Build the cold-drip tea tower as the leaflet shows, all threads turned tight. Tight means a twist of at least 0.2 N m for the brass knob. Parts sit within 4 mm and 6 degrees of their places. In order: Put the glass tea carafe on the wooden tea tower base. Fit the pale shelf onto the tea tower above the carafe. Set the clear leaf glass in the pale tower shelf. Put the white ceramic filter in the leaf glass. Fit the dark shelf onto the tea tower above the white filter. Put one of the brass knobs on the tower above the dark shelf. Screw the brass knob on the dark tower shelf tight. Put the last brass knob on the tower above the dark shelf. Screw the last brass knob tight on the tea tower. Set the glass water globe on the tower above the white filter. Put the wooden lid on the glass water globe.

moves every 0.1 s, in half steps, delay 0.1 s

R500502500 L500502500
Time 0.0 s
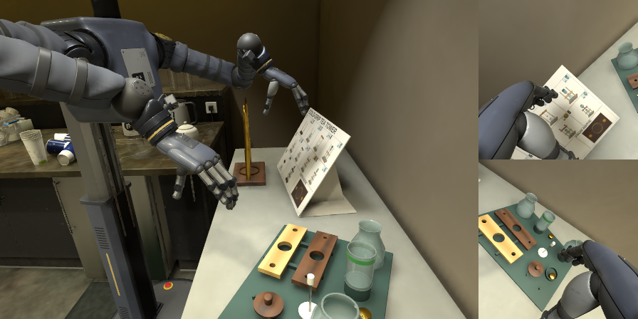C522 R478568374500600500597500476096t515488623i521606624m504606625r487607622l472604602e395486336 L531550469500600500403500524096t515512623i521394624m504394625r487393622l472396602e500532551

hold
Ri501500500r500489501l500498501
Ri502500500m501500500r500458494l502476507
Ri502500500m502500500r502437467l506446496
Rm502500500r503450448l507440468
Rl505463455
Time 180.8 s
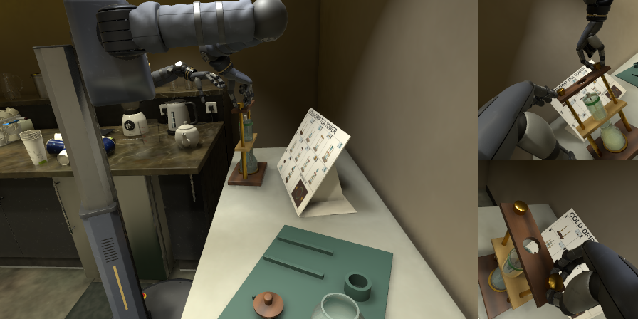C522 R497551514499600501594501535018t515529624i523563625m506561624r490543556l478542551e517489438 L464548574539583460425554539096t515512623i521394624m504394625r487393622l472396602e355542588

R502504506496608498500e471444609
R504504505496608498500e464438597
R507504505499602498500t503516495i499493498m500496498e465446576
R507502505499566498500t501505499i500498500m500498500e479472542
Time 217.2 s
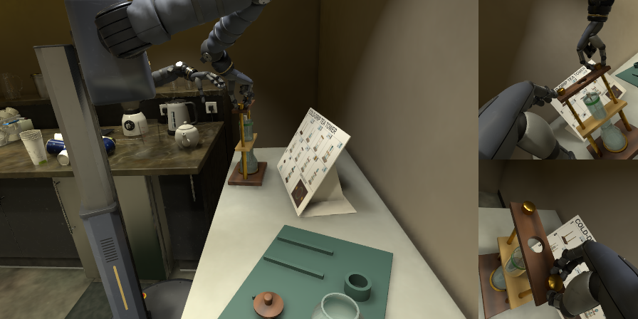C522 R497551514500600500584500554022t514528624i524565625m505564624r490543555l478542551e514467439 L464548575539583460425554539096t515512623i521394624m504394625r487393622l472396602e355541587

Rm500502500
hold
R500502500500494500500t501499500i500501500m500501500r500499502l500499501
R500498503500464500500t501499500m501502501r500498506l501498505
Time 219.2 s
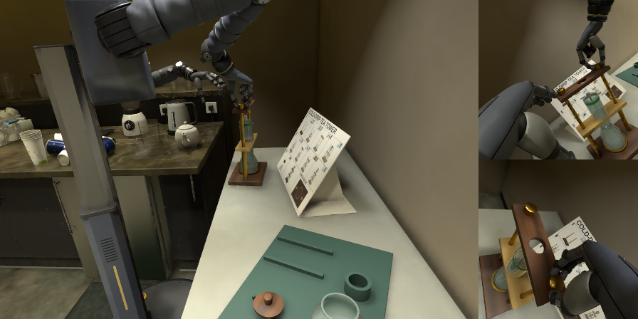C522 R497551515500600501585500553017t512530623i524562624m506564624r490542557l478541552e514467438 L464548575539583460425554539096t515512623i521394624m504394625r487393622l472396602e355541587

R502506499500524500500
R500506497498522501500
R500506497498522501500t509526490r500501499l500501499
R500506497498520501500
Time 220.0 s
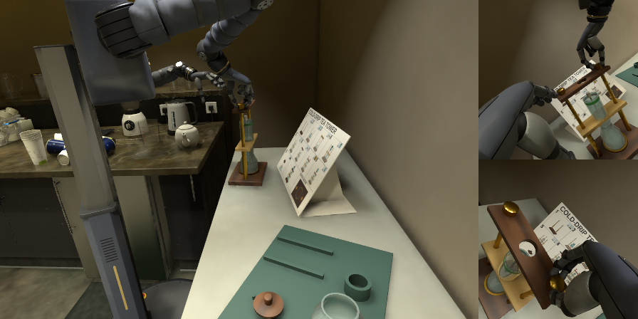C522 R497551515500600501595500531017t511531623i524562624m506564624r490543556l478542551e514470446 L464548575539583460425554539096t515512623i521394624m504394625r487393622l472396602e355541587

hold
hold
R502506499498510501500
R502506499498516501500e497498515
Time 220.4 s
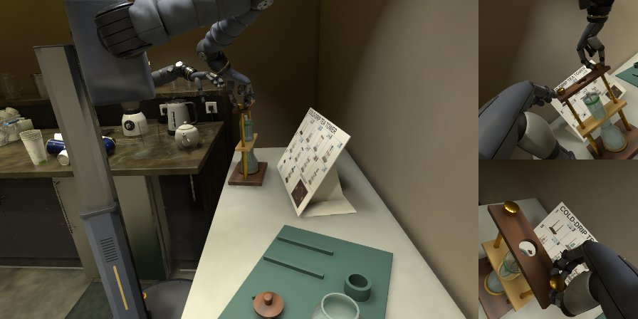C522 R497551515500600501595500530017t512531623i524562624m505563624r490543556l478542551e514470446 L464548575539583460425554539096t515512623i521394624m504394625r487393622l472396602e355541587

R502506499500518500500t512526490
R502506499500518500500
R502506499498518501500
R502506499498518501500
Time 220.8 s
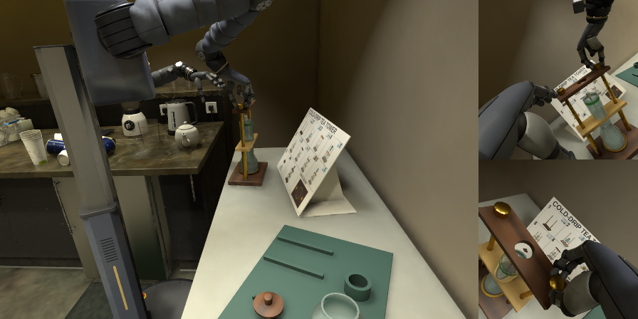C522 R497551515500600501598499518017t512531623i524562624m505563624r490543556l478542551e513470449 L464548575539583460425554539096t515512623i521394624m504394625r487393622l472396602e355542587

R502506499498518501500
R502506499500518500500
Rt513527490i497487496m500491496
hold
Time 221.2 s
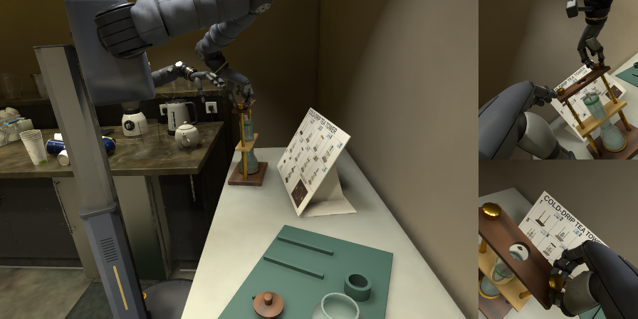C522 R497551514500600500600500507016t512531623i524563624m505562624r490543556l478542551e513471451 L464548575539583460425554539096t515512623i521394624m504394625r487393622l472396602e355542587

hold
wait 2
R503506500498510501500
R503506500498516501500
R503506500500516500500i497485494
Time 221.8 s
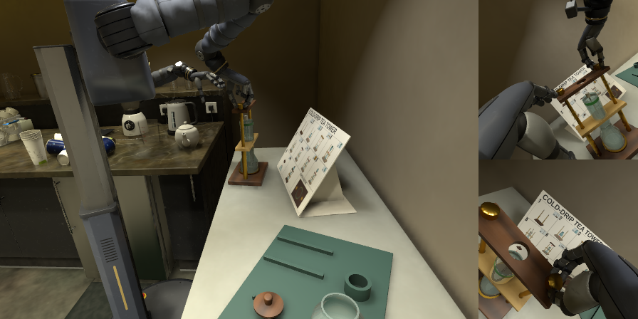C522 R497551514500600500600500505016t513532623i524564625m505562624r490543556l478542551e513471452 L464548575539583460425554539096t515512623i521394624m504394625r487393622l472396602e355542587

R503506500500516500500
hold
Rt513525490
hold
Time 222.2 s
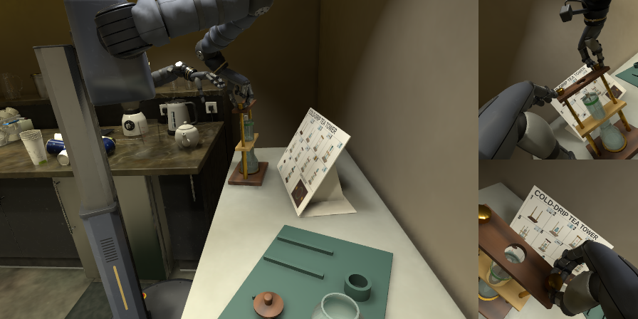C522 R497551514500600500600500496016t513532623i524564625m505562624r490543556l478542551e512472454 L464548575539583460425554539096t515512623i521394624m504394625r487393622l472396602e355542587

hold
hold
R502504499500472500500t513527489e502486480
R502502499500446500500t511521492i498488496m500493497
R502502499500460500500t503507498i499495499m500498499
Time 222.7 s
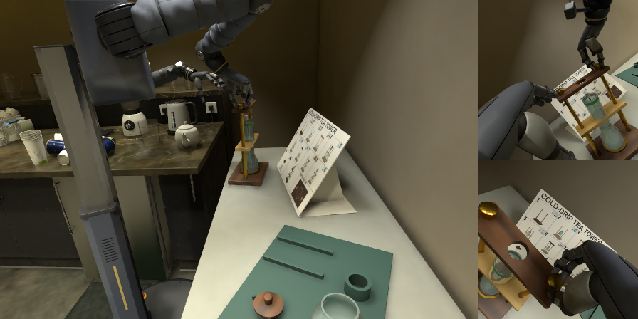C522 R497551514500600500599500510016t515532623i523565625m505561624r490543556l478542551e513471452 L464548575539583460425554539096t515512623i521394624m504394625r487393622l472396602e355541587

R501502502500486500500t497499500i500499500m500502500
Rt495498500i500501500m500504501
R500504503t496497500i500502500m500505501
Rt498497499i500503499m500504500
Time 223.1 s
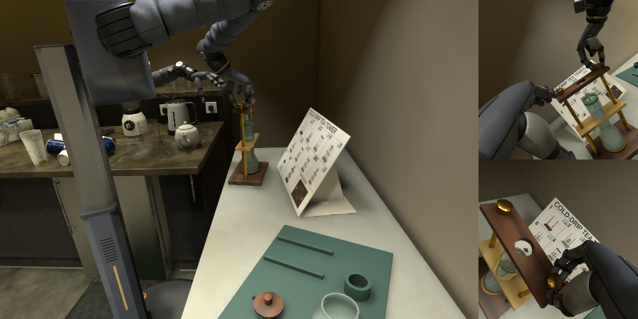C522 R497551515500600500597500522021t514529624i523567625m505563624r490543556l478542551e513470448 L464548575539583460425554539096t515512623i521394624m504394625r487393622l472396602e355541587

hold
Rt501497500i500501500m500502500r500499504l500498503
R500502497501494502500m501503501r500499503l500499503
R501498502501470502500t502498501i500500501r500498507l501498506
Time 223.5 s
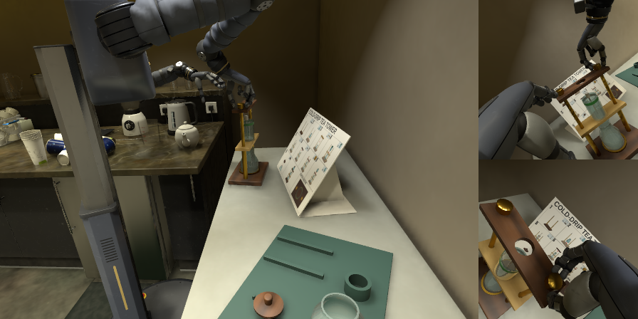C522 R497551514500600500597500523027t513525623i524569625m505567624r490542558l478541552e513470448 L464548575539583460425554539096t515512623i521394624m504394625r487393622l472396602e355541587

R501494504500450500500t501502501i500498501m501498501r500498508l501498507e503482455
R501496502500462500500t501510501i500490501m500490501
R500500497500484500500t501504500i500498500m500499500r500500503
Rt501513497i499494498m500495498r500501498l501501499
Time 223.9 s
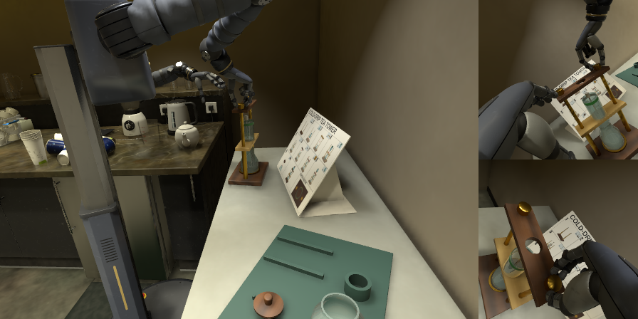C522 R497550515499600500588500547021t515528625i524565626m506564626r490540566l478539559e514468441 L464548575539583460425554539096t515512623i521394624m504394625r487393622l472396602e355541587

Rt502523491i498490495m499491494r500500497l501500497
Rt502528489i498485495m499487494r500500497l501500497
Ri498486495r500500497l501500497
R501504502t503528489i498484495m500487495r500500497
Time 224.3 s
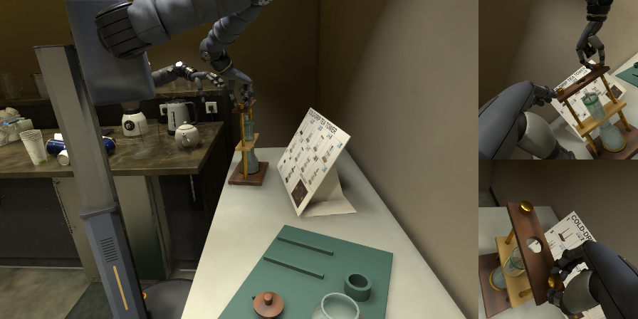C522 R497551515499600500588501548018t515531624i524565625m506563624r490540563l479539557e514468441 L464548575539583460425554539096t515512623i521394624m504394625r487393622l472396602e355541587

R501508502502504499500r500500497l500500498
R501508502500520500500i498485495r500500497l500500498
R501508502498534501500l500500498
R501508502498536501500r500501497l500501498
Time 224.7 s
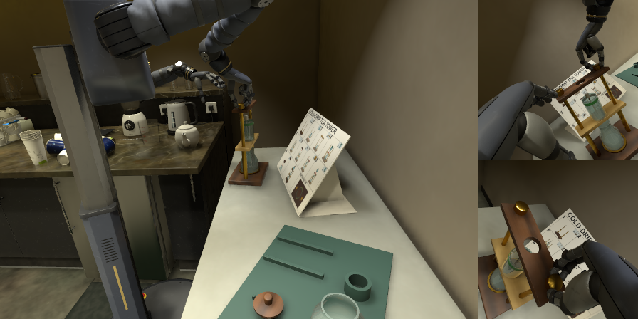C522 R497551515500600501592500539017t513531624i524563625m506563624r490540559l479539554e514469442 L464548574539583460425554539096t515512623i521394624m504394625r487393622l472396602e355541587

R502508499500532500500e497504528
R500508497500528500500t508529488i497488496l500501499e495502527
R502508496498524501500e494504525
R503508498498522501500t511528489r500501499l500501499
